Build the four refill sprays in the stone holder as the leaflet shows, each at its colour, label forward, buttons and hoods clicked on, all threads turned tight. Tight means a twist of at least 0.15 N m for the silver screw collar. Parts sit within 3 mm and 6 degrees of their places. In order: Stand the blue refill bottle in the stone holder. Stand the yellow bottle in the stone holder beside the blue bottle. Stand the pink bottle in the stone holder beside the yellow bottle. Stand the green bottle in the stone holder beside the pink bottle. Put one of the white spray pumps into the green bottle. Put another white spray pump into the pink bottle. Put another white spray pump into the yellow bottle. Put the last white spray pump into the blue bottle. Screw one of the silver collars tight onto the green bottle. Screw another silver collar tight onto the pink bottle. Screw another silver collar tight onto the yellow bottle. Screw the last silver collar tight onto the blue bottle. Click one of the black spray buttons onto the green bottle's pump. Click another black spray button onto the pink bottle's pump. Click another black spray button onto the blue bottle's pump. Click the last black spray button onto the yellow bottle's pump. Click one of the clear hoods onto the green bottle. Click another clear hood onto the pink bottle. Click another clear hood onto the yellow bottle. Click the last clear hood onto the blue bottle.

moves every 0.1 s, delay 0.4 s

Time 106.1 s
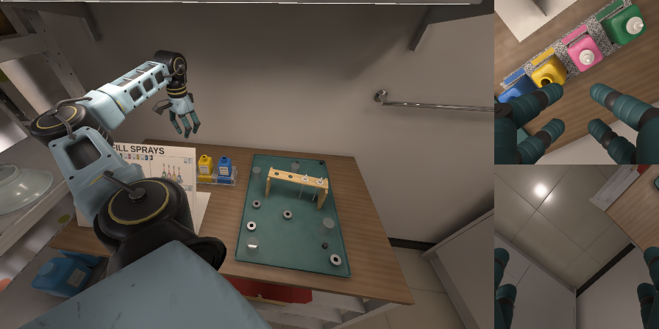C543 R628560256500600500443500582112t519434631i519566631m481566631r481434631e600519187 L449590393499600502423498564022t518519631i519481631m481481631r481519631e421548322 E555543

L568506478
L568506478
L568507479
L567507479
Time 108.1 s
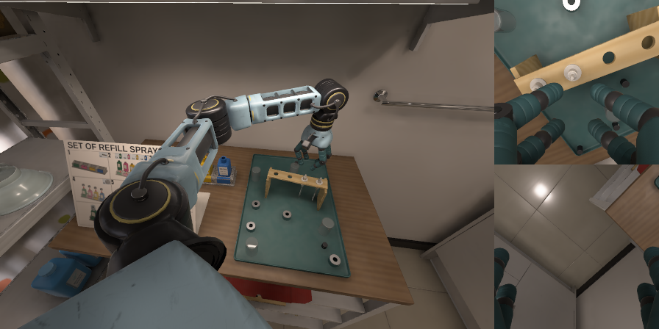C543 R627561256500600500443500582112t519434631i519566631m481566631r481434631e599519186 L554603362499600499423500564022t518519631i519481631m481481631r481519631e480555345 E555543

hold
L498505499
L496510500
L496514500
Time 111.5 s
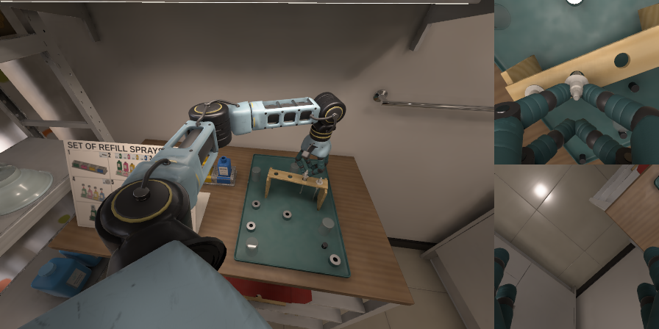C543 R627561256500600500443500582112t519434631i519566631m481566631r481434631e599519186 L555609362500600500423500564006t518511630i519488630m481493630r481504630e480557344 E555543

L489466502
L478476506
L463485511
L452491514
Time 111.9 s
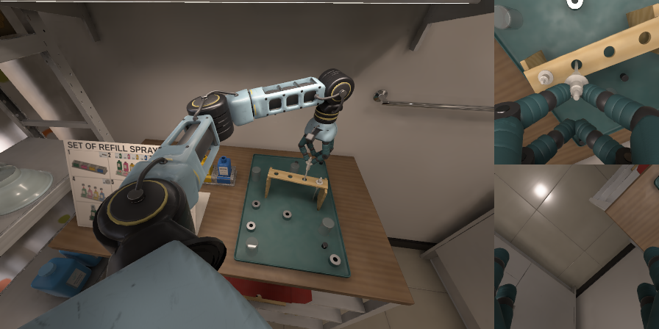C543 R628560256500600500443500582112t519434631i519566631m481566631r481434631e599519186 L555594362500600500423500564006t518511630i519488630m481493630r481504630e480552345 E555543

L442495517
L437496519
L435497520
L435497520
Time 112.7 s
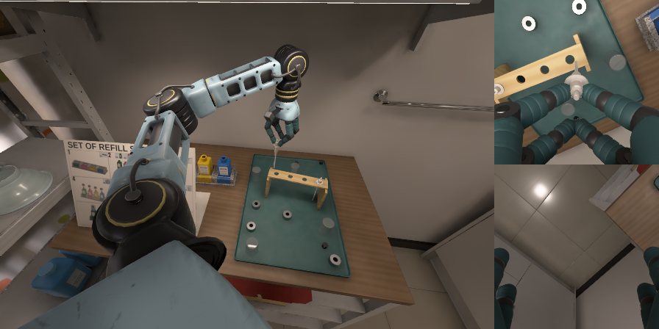C543 R628560256500600500443500582112t519434631i519566631m481566631r481434631e599519186 L523585372501600500423501564006t518511630i519488630m481493630r481504630e454550343 E555543

L435497519
L435497519
L435498520
L436499519
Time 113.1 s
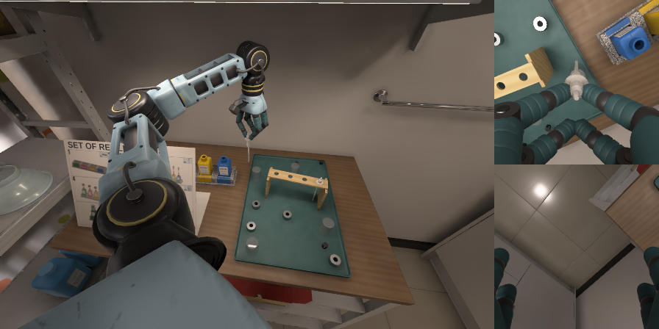C543 R628560256500600500443500582112t519434631i519566631m481566631r481434631e599519186 L501584380501600500423501564006t518511630i519488630m481493630r481504630e440550337 E555543

L441501517
L449504515e487502491
L462509511
L475512507
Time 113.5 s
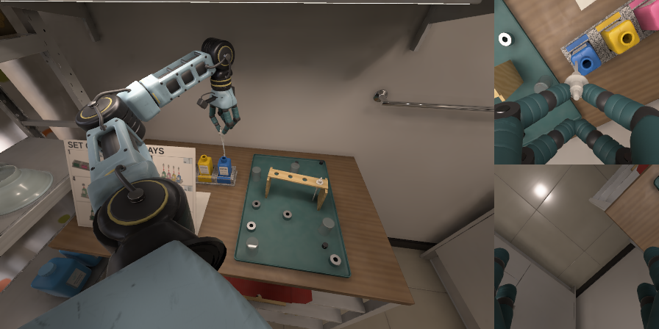C543 R628560256500600500443500582112t519434631i519566631m481566631r481434631e599519186 L478584387501600499423501564006t518511630i519488630m481493630r481504630e430549331 E555543

L487509503
hold
hold
hold
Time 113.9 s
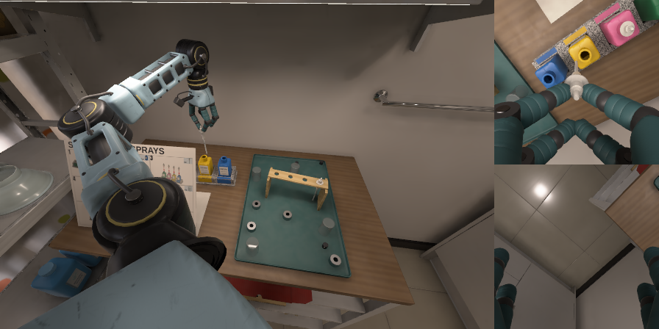C543 R628561256500600500443500582112t519434631i519566631m481566631r481434631e600519186 L465586392501600499423501564006t518511630i519488630m481493630r481504630e427549328 E555543

L500506499
L500514499501500501500
L499525499
L499532499
L499536498500500500500
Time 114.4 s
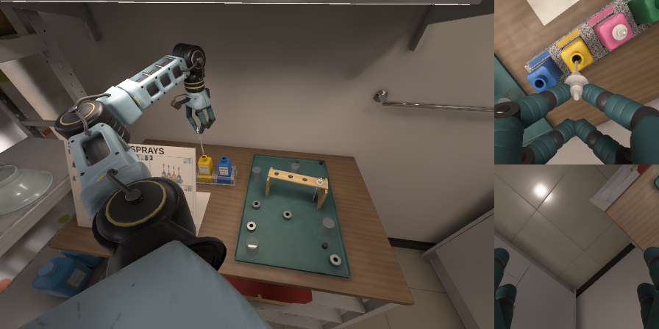C543 R628561256500600500443500582112t519434631i519566631m481566631r481434631e599519186 L462588393500600500423500564006t518511630i519488630m481493630r481504630e425550327 E555543

L500535498
L500530498
L500525498
L500521499
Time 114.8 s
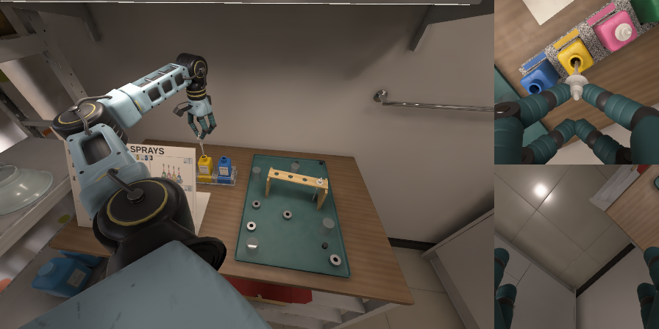C543 R628561256500600500443500582112t519434631i519566631m481566631r481434631e599519186 L462595393499600500423499564006t518511630i519488630m481493630r481504630e425550327 E555543

L499520499
L500517499
L500515498
L500511498
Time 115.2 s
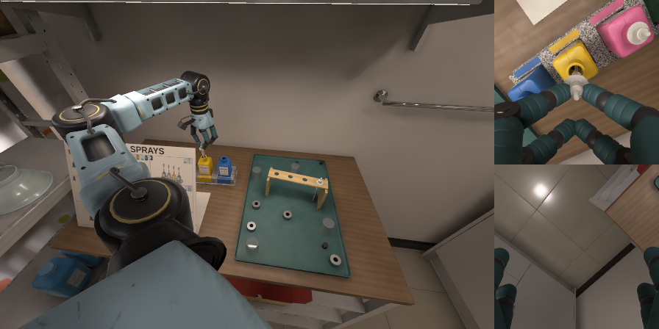C543 R628561256500600500443500582112t519434631i519566631m481566631r481434631e599519186 L462608393499600500423499564006t518511630i519488630m481493630r481504630e424550326 E555543

L499509498
hold
hold
hold
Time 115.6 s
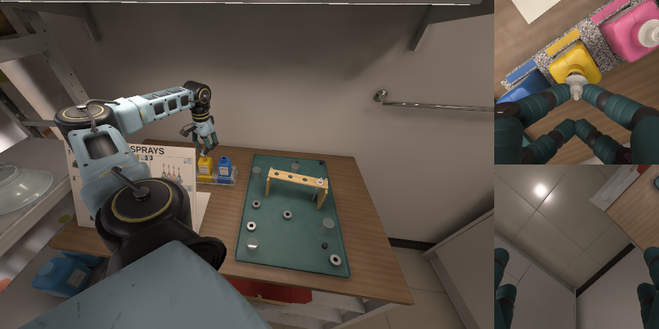C543 R628561256500600500443500582112t519434631i519566631m481566631r481434631e599519186 L462613393499600500423500564006t518511630i519488630m481493630r481504630e425550327 E555543

Lt500490496i500513495
hold
L500500499
Lt500495498i500507498m500507497r500492497
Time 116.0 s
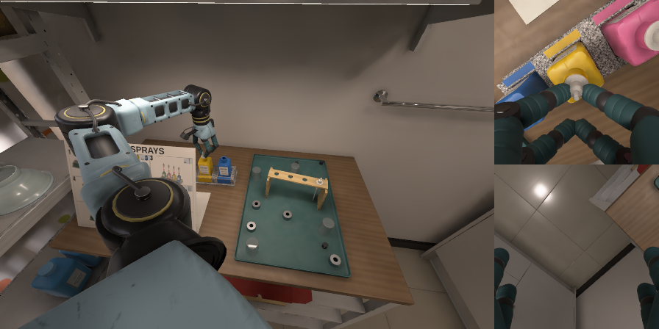C543 R628561256500600500443500582112t519434631i519566631m481566631r481434631e599519186 L462616393499600500423500564006t518511630i519488630m481493630r481504630e425550327 E555543

Lt500501500i500501500m500499500r500499500
Lt500503500i500498500m500498500r500502500
Lt500504500i500496500m500496500r500504500
Lt500507500i500492500m500491500r500512500
Lt500507500i500491500m500491500r500512500
Lt500504500i500492500r500510500
Li500499500m500496500
L500493499t500500501m500498500
L500484499e500502501
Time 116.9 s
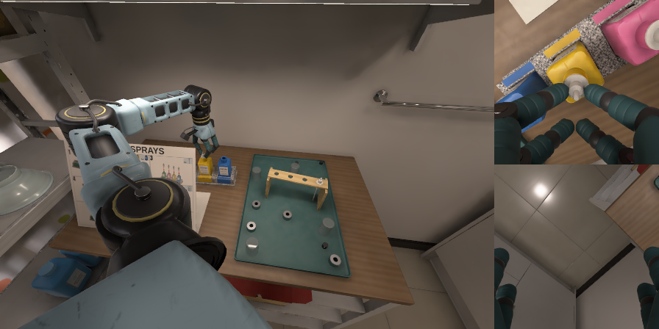C543 R628561256500600500443500582112t519434631i519566631m481566631r481434631e599519186 L462616393499600500423500564014t518515630i519485631m481489631r481509631e425550327 E555543

L502470499r500501500e500503501
L505456498
L516450498
L533452499
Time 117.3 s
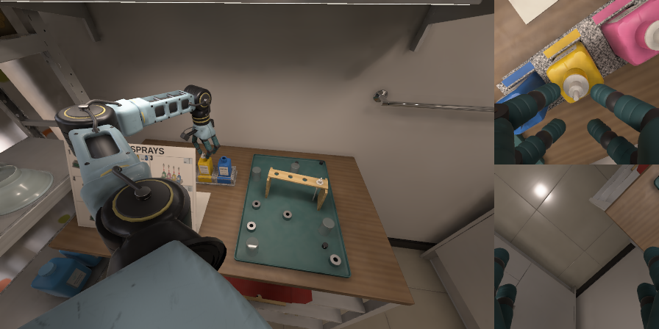C543 R628561256500600500443500582112t519434631i519566631m481566631r481434631e599519186 L462615393499600500423500564023t518519631i519480631m481482631r481518631e424550327 E555543

L549465499
L561480498
L566493494
L568499489
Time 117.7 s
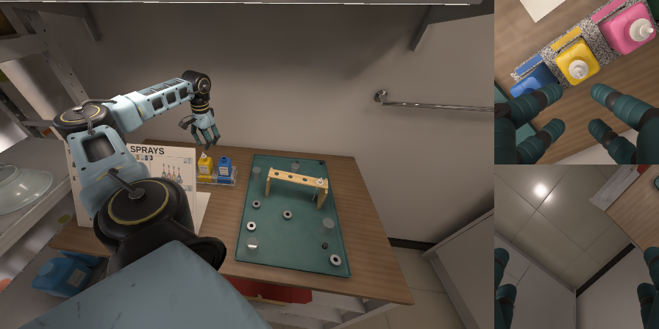C543 R628561256500600500443500582112t519434631i519566631m481566631r481434631e600519186 L466601393500600500423499564023t518519631i519480631m481482631r481519631e426550328 E555543

L567500483
L566500478500500499500
L565501475
L564501473
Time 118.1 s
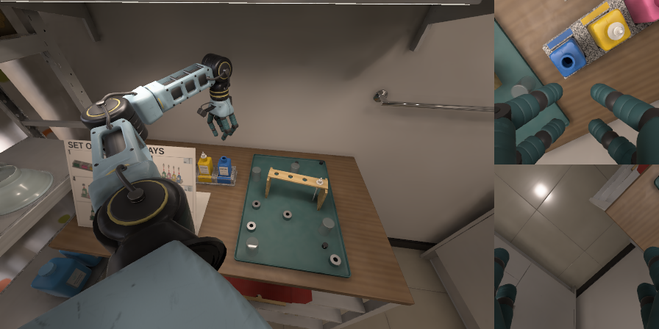C543 R628561256500600500443500582112t519434631i519566631m481566631r481434631e599519186 L486594392499600500423499564023t518519631i519480631m481482631r481519631e437550336 E555543

Re500501501 L564501471e539500512
L563501470e541499511
L563500470
L562501469
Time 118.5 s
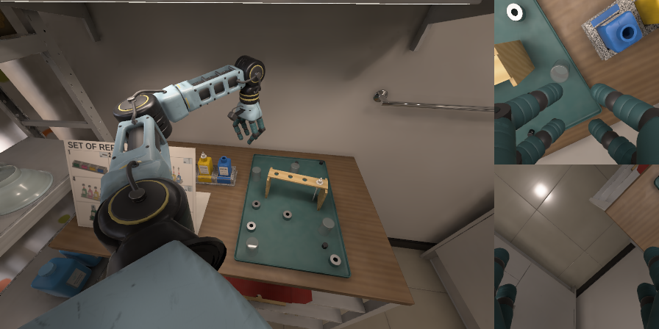C543 R628561256500600500443500582112t519434631i519566631m481566631r481434631e599519186 L506595386499600500423499564023t518519631i519480631m481482631r481519631e446551340 E555543

L562501469
L562502469
L561504470
L558508471
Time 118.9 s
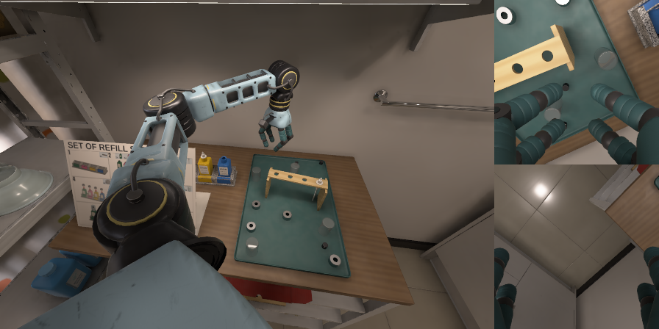C543 R628561256500600500443500582112t519434631i519566631m481566631r481434631e599519186 L528595377499600500423499564023t518519631i519480631m481482631r481519631e460551344 E555543

L551514475
L541520479
L529523485
L517525491
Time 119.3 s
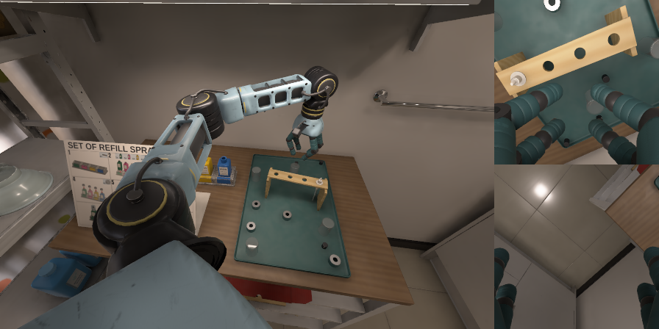C543 R628561256500600500443500582112t519434631i519566631m481566631r481434631e599519186 L550596367499600500423499564023t518519631i519480631m481482631r481519631e477552345 E555543

L507520496
L502512498
hold
L499500499500500499500
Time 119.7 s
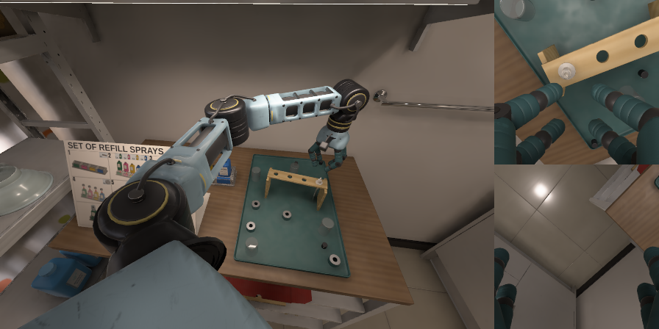C543 R627561256500600500443500582112t519434631i519566631m481566631r481434631e599519186 L565603359499600500423499564023t518519631i519480631m481482631r481519631e491554342 E555543

hold
hold
hold
hold
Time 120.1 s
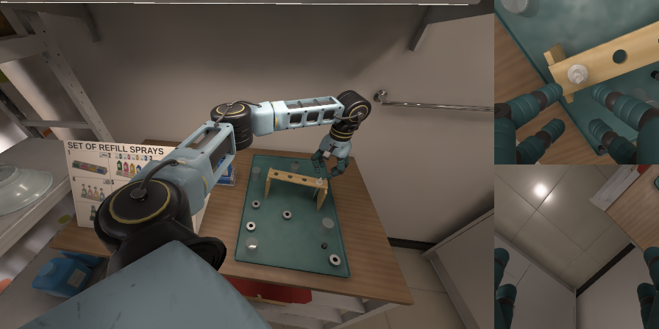C543 R627561256500600500443500582112t519434631i519566631m481566631r481434631e599519186 L568608358500600500423500564023t518519631i519480631m481482631r481519631e493556342 E555543

hold
L498500499
hold
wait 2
L499504499
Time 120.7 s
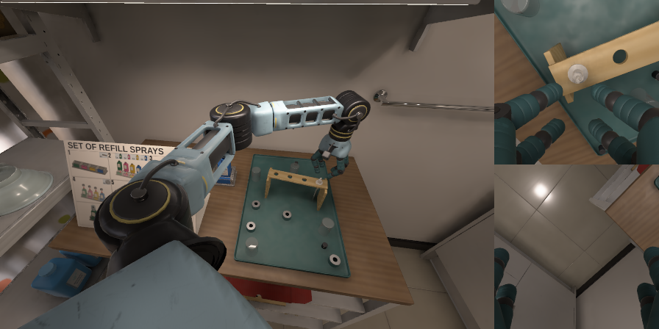C543 R627561256500600500443500582112t519434631i519566631m481566631r481434631e599519186 L568608358500600500423500564023t518519631i519480631m481482631r481519631e492556342 E555543

L499509498
L499514498
L499515499
L499515499
L499513499
